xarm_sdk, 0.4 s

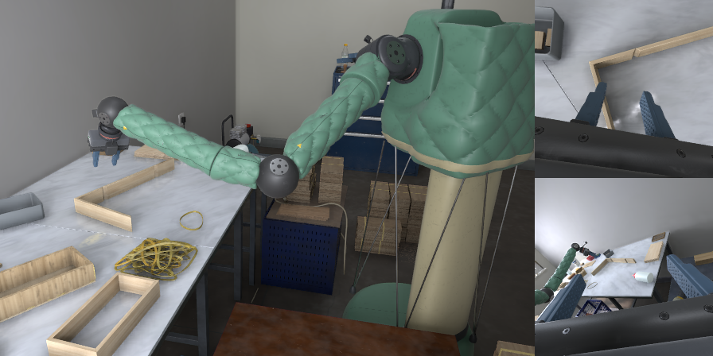R 612 -51 1179, 22 97 -7, 93 -23 -30, 110. L 394 1061 933, 50 10 -86, 4 -99 -10, 46. Camera -1003 1295 1426, 80 -47 -37, -50 -87 3
right.set_servo_cartesian([612.2, -51.1, 1178.5, -103.7, -72.3, 0.3])
right.set_gripper_position(850)
left.set_servo_cartesian([394.0, 1061.3, 932.7, -173.6, -29.9, -1.0])
left.set_gripper_position(356)

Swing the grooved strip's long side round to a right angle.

right.set_servo_cartesian([612.2, -50.9, 1178.5, -103.5, -72.3, 0.2])
left.set_servo_cartesian([368.3, 1099.3, 901.8, -179.8, -19.8, 25.9])
